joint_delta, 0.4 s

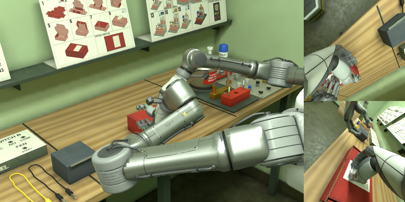R joints 69 29 -51 81 88 -69 -34, 709 22 884, 8 2 -100, 1 100 2, 23, tips 15 31 134, 25 71 135, 6 71 136, -11 71 131. L joints 54 56 -58 132 33 -91 -97, 654 211 953, 98 5 -18, 18 1 98, 39, tips 14 -23 135, 25 -78 136, 6 -78 136, -12 -79 131. Torso joints 630. Base. Camera -319 886 1573, 72 -54 -43, -61 -79 -2

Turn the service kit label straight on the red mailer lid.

R505521506538487494598502t500499500i500500500m500501500r500500500 L500500500502500499501499t500500500i500500500m500500500r500500500 B500500500
